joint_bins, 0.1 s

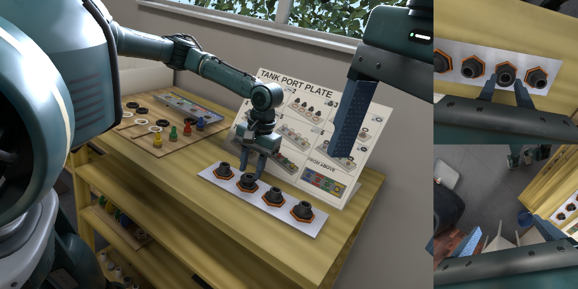R joints -17 132 36 106 -49 89 -144, 383 -291 1226, 0 0 -100, 0 100 0, 110. L joints 76 40 -88 94 79 -84 93, 483 182 923, 0 0 -100, -62 78 0, 38. Torso joints 450. Base. Camera 198 -449 1341, 24 85 -46, 97 -20 13

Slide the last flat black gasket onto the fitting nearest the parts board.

128 128 128 128 128 128 128 255 127 128 128 127 127 129 128 88 128 128 128 128
